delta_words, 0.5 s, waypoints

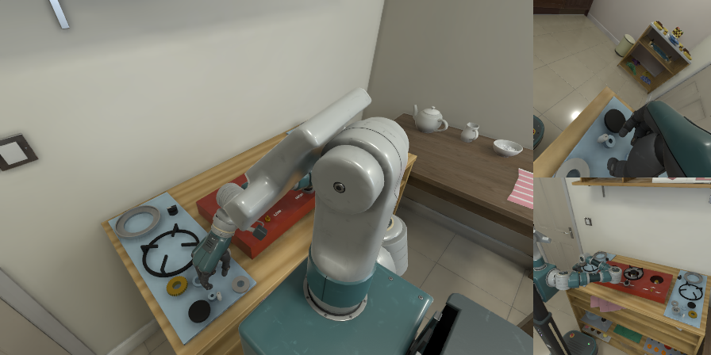R -154 631 391, -1 100 0, -66 -1 -75, 20, tips 15 23 125, 15 71 125, 6 44 74, -10 41 66, -21 39 60. Base. Camera 1558, -2 61 79, 100 4 0

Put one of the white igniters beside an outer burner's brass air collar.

R left 2 down 9 near 22 tipaway 0t500500500i500499500m500500500r500500500l501500499 B500500500
